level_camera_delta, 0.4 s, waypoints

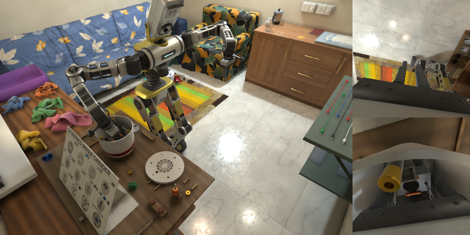R -343 803 748, 17 97 18, -73 0 68, 102. L 312 718 1227, 0 100 0, -68 0 -73, 23. Base. Camera 927, -2 67 75, 100 3 0

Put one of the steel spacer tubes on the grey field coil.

R500488500500500500500 L500500500 B500500500
